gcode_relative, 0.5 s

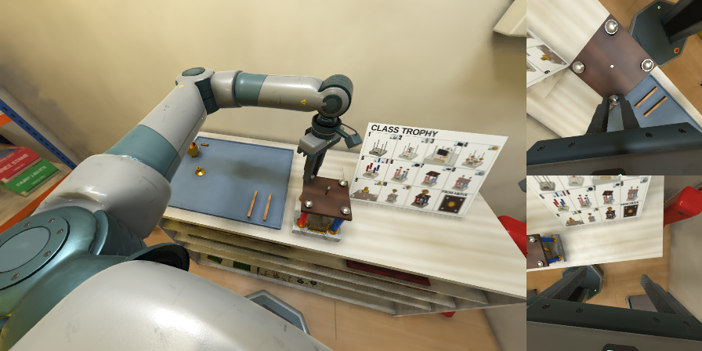R 527 -373 355, 0 0 -100, 0 -100 0, 128. L 533 77 175, 0 0 -100, -92 39 0, 23. Head 28 49. Camera 125 35 608, 58 31 -75, 47 -88 0

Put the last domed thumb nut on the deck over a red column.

T2 G91 G1 X0.4 Y0.5 Z-2.9 A0.0 B0.1 C-11.5 S0.0
